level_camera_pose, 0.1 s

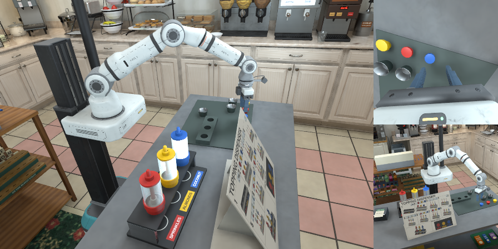R 261 594 1065, -1 100 1, 8 1 -100, 51. Base. Camera 690, -3 54 84, 100 6 0
R565649516499600501508501400051 B500500500

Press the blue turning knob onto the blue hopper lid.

R568654521499600501509501400051
